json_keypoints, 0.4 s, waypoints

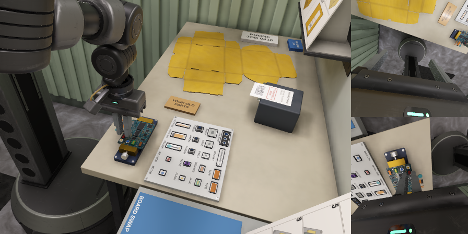R 418 -241 48, 0 0 -100, -100 8 0, 11. L 362 136 308, 0 0 -100, 0 -100 0, 110. Base. Camera 637 -710 530, -14 75 -65, 98 21 4
{"right": {"points": [417.5, -240.6, 167.9, 433.1, -241.8, 47.9, 402.3, -239.2, 47.9]}, "left": {"points": [362.4, 136.2, 428.2, 362.4, 71.3, 308.2, 362.3, 201.3, 308.3]}, "base": [0.0, 0.0, 0.000]}

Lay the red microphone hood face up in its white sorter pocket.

{"right": {"points": [418.1, -240.6, 159.7, 433.5, -241.7, 39.7, 402.7, -239.2, 39.7]}, "left": {"points": [362.3, 136.4, 428.4, 362.3, 71.4, 308.4, 362.2, 201.4, 308.4]}, "base": [0.0, 0.0, 0.001]}
